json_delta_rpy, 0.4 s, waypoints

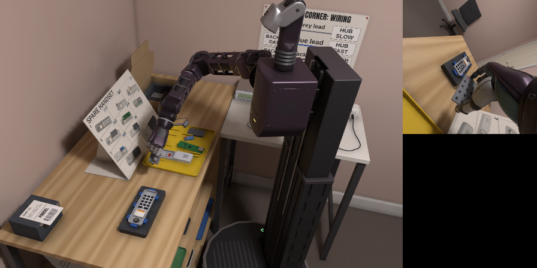R 460 -68 115, 33 6 -94, 19 97 13, 44, tips 12 1 105, 13 78 106, 5 38 53, -9 36 47, -18 35 43. Base. Camera 410 964 1003, -9 -79 -60, -100 9 4

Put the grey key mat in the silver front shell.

{"arm": {"position": {"x": 28.9, "y": 121.6, "z": -29.7}, "rotation": {"roll": -2.5, "pitch": 14.9, "yaw": -6.5}, "grip": 0.36, "thumb": {"thumb_x": 1.0, "thumb_y": 10.1, "thumb_z": -0.2}, "index": {"index_x": 0.1, "index_y": -10.0, "index_z": 0.8}, "middle": {"middle_x": 0.0, "middle_y": -0.5, "middle_z": 0.6}, "ring": {"ring_x": -0.1, "ring_y": 0.2, "ring_z": -0.3}, "little": {"little_x": 0.3, "little_y": 0.0, "little_z": 0.0}}}
